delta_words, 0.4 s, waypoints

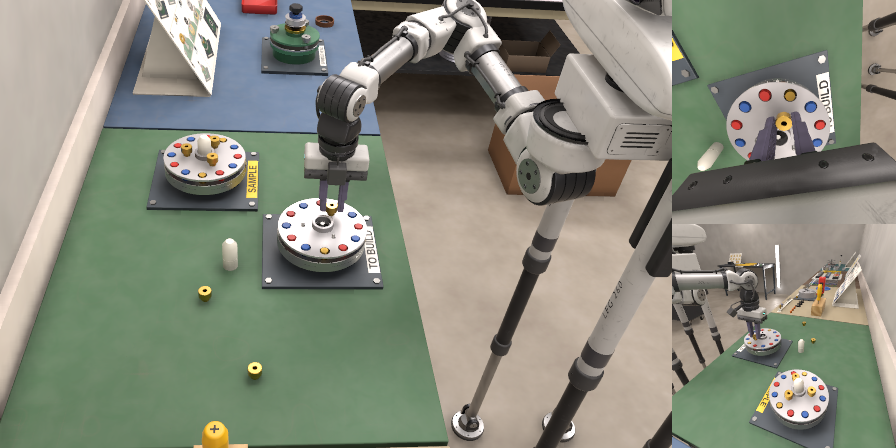R 56 776 956, 0 100 0, 100 0 4, 22. Base. Camera 1729, 5 65 76, 100 -8 0

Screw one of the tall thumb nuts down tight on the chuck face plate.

R right 0 cw 16 open 15 B500500500
